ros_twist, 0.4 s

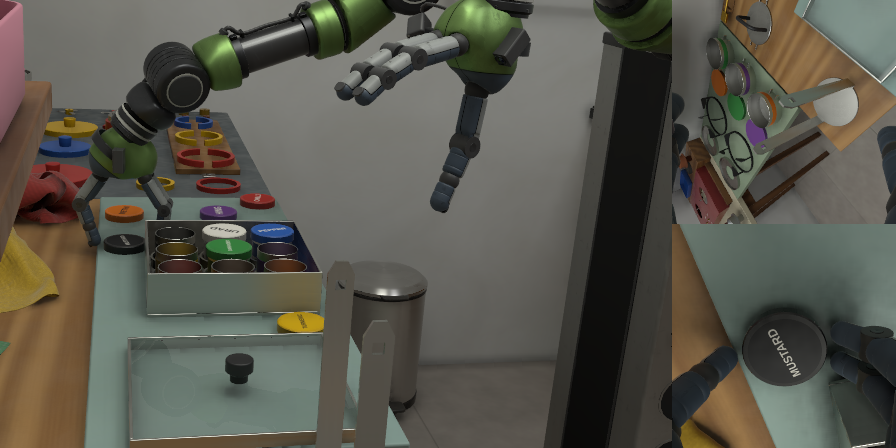R 595 -163 29, -1 1 -100, -99 16 1, 64, tips 0 -41 145, 12 39 147, -12 40 147. L 369 360 286, 62 31 -72, -65 -31 -69, 126, tips 0 75 145, 12 -74 147, -12 -74 147. Base. Camera 606 1110 457, -23 -93 -30, -97 22 7

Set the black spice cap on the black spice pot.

right_twist: {linear: {x: 0.000, y: 0.000, z: 0.000}, angular: {x: 0.00, y: 0.00, z: 0.00}}
right_gripper: {position: 0.057}
right_thumb: {thumb_x: 0.000, thumb_y: 0.013, thumb_z: 0.000}
right_index: {index_x: 0.000, index_y: -0.013, index_z: 0.000}
right_middle: {middle_x: 0.000, middle_y: -0.012, middle_z: 0.000}
left_twist: {linear: {x: 0.000, y: 0.000, z: 0.000}, angular: {x: 0.00, y: 0.00, z: 0.00}}
left_gripper: {position: 0.126}
left_thumb: {thumb_x: 0.000, thumb_y: 0.000, thumb_z: 0.000}
left_index: {index_x: 0.000, index_y: 0.000, index_z: 0.000}
left_middle: {middle_x: 0.000, middle_y: 0.000, middle_z: 0.000}
cmd_vel: {linear: {x: 0.000, y: 0.000}, angular: {z: 0.000}}
